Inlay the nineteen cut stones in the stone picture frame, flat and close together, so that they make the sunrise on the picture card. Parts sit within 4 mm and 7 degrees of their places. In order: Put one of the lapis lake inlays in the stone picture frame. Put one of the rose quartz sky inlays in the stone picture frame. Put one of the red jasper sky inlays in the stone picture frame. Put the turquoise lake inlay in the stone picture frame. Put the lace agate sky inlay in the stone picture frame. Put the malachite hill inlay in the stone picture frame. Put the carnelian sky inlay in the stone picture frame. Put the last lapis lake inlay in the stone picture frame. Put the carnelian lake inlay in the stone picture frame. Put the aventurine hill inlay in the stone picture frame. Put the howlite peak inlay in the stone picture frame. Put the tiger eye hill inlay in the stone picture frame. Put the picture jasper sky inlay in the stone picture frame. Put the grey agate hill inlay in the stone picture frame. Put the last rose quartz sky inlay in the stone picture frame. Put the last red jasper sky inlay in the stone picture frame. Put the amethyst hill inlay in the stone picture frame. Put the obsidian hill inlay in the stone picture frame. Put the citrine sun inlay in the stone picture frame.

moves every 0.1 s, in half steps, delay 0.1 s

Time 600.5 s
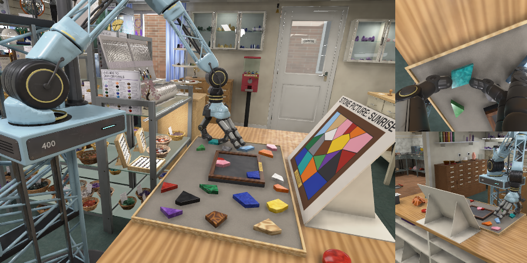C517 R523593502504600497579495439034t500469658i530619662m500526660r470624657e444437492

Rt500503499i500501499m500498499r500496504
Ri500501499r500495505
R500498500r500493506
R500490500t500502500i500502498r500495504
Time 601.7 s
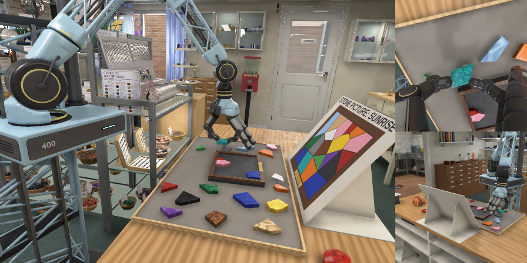C517 R531585480505600498588494453034t500470658i530614666m500527660r470614666e448431478

R538496393500478500500r500502499e536498441
R538498391500478500500r500501499
R537500395500478500500m500497499r500499500
R536500395500478500500r500499500
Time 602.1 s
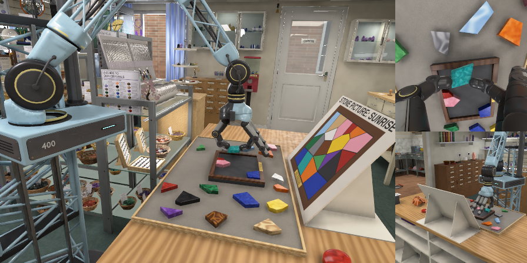C517 R538584457505600499595495469034t500470658i530614666m500527660r470615665e456430464

R535500399500480498500r500499500
R530500412500482498500
R525502426500484500500
R520502444498488500500
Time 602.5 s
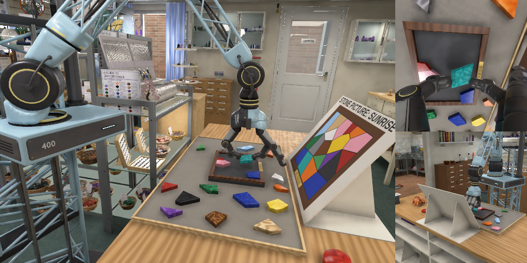C517 R545585437506600500598494483034t500470658i530614666m500527660r470613666e463431450

R515504461498492498500
R506504477
R503506488
R502504496500500500500
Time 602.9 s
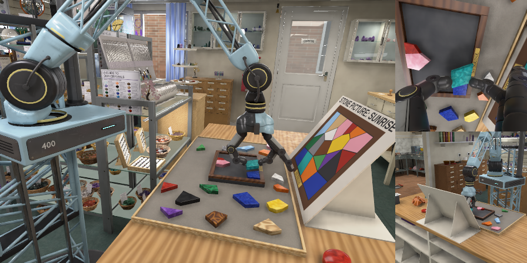C517 R548586430506600499599494489034t500470658i530614666m500527660r470613666e466432445

hold
hold
R498500500500498500500
R498504500500496500500
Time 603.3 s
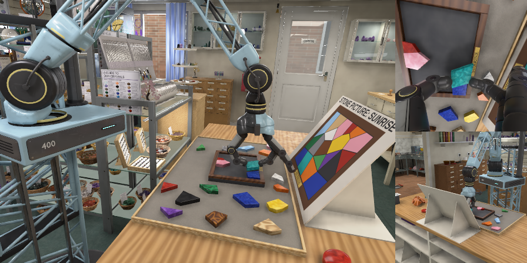C517 R548586429506600499599494489034t500470658i530614666m500527660r470613666e466432444

R498510500
R500514500
R500514498
R502510496
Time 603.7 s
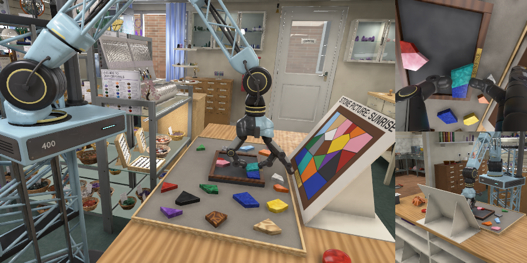C517 R548588430506600499599494491034t500470658i530614666m500527660r470613666e467433444

hold
hold
R500500500
hold
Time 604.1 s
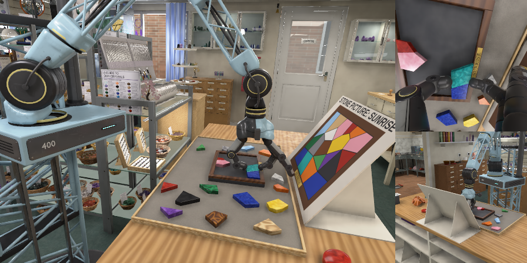C517 R548589429506600499599494490034t500470658i530614666m500527660r470613666e468434444

hold
hold
Rt500501500i500502499m500499500
Rt500499500i500501500m500499500
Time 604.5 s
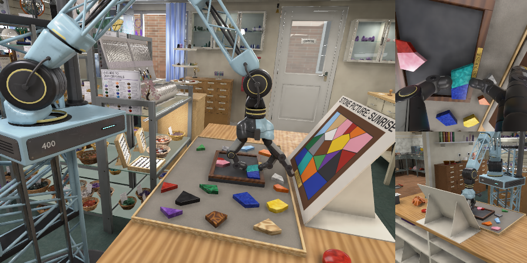C517 R548590429506600499599494490034t500470658i530614666m500527660r470613666e468434444

Rm500501500
hold
Rt500498500m500502500
Rt500498500i500505496m500504500r500506496
Ri500507495r500508494
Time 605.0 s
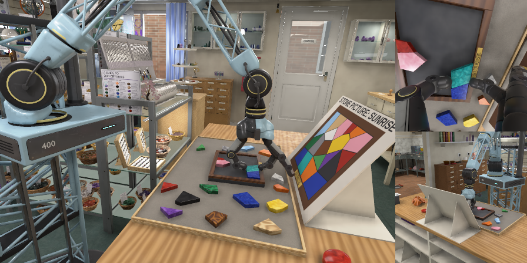C517 R548590429506600499599494490036t500469658i530614666m500528660r470613666e468434444

Rr500509494
Ri500506494r500506495
Ri500506495r500504497
Rr500502498
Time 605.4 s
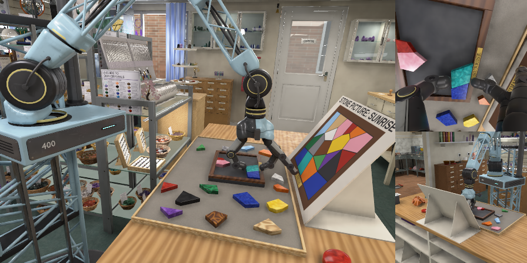C517 R548590429506600499599494490040t500467658i530620661m500531660r470622659e468434444

hold
hold
R500490500500498502500t500504500m500496500r500501499
R500482504500494502500t500502499i500499501m500497499r500500501
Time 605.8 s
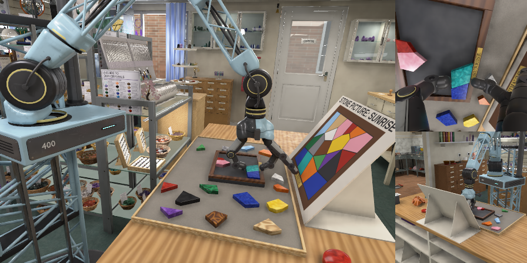C517 R548590429506600499599494490041t500467658i530625657m500531660r470624657e468434444

R501478518500480500500t500502499i500497503m500497499r500495504
R504480534500464500500t500502500i500500499m500498500r500499500
R505484548500448500500t500501500i500500499m500498500
R506490556500436502500i500498502m500498500r500503498e498498496
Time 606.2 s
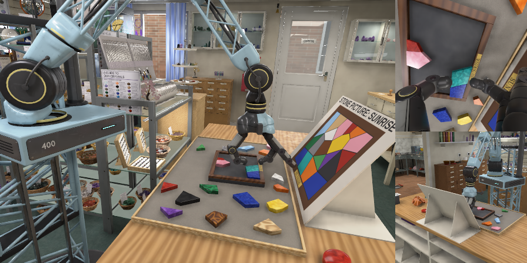C517 R549585433505600500600495505035t500470657i530623659m500528660r470619662e466432443

R506494562500430502500t500501500i500502499m500499500r500506494e504502498
R509496566500430502500i500499501m500498499r500504496e508504493
R509496566502430500500t500501500i500501499m500500501r500504496e509506491
R506498562502428500500i500502498m500501500
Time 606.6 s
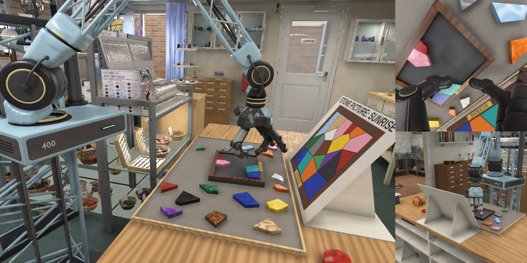C517 R551584446504600502585496553032t500470658i530624658m500526660r470622659e467432442

R509500564500428500500
R509500564500430500500
R509500566500430500500
R509500564500428500500
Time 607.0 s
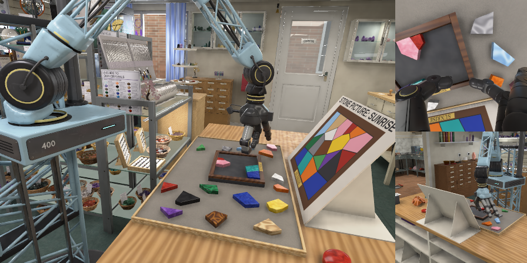C517 R552584460502600503546496589032t500471658i530623659m500527660r470624657e469434441

R509502566500428500500
R509506564500430500500
R508504562500432500500e521522509
R506508560500434500500
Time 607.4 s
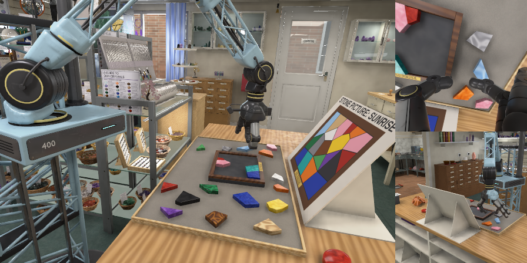C517 R554584474500600503493497600032t500471658i530623659m500527660r470624657e473438441

R506510554500442500500
R505514544500452500500
R504522530502466500500
R503526518502480500500
